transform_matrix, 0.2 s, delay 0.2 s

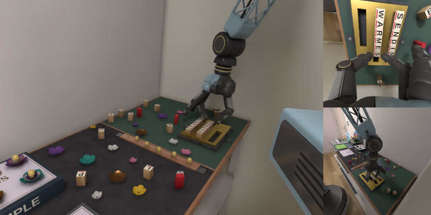R 676 226 60, 1 5 -100, 45 89 5, 22, tips 0 -24 175, 30 100 175, 0 22 177, -30 98 175. Base. Camera -102 374 394, 93 6 -37, 9 -99 6
matrix: -0.894 0.447 0.011 0.676 0.447 0.893 0.052 0.226 0.013 0.052 -0.999 0.060; gripper: 0.022; thumb: 0.000 -0.024 0.175; index: 0.030 0.100 0.175; middle: 0.000 0.022 0.177; ring: -0.030 0.098 0.175
base: 0.000 0.000 0.000

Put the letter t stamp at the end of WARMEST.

matrix: -0.973 0.209 0.097 0.728 0.214 0.976 0.038 0.213 -0.087 0.058 -0.995 0.108; gripper: 0.026; thumb: 0.000 -0.026 0.176; index: 0.030 0.123 0.159; middle: 0.000 0.024 0.178; ring: -0.030 0.117 0.163
